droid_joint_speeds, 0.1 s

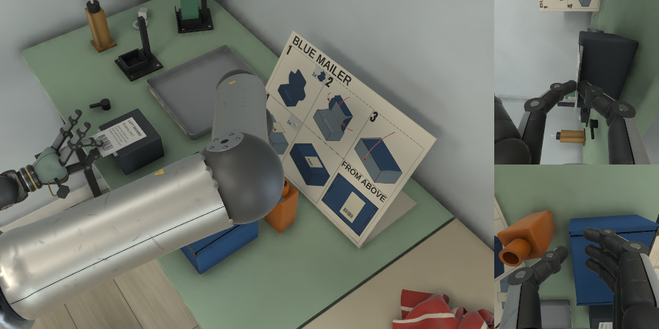R joints 103 23 -124 87 -62 13 -23, 579 -165 143, 0 -1 -100, -100 7 0, 20, tips 0 -20 145, 23 18 146, 0 18 146, -23 19 147. L joints -13 44 -60 104 62 8 31, 440 227 76, 99 -12 0, 0 0 -100, 0, tips 0 9 145, 23 -100 131, 0 -6 147, -23 -101 130. Torso joints 803. Base. Camera 179 -617 1041, 40 47 -79, 75 -66 0

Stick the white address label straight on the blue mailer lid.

[0.00, 0.00, 0.00, 0.00, 0.00, 0.00, 0.00, 0.84, 0.000, 0.000, 0.000, 0.000, 0.000, 0.000, 0.000, 0.000, 0.000, 0.000, 0.000, 0.000, -0.02, 0.03, 0.00, 0.05, 0.01, -0.01, -0.02, 1.00, 0.000, 0.000, 0.000, 0.000, 0.000, 0.000, 0.000, 0.000, 0.000, 0.000, 0.010, 0.009, 0.000, 0.000, 0.000, 0.00]
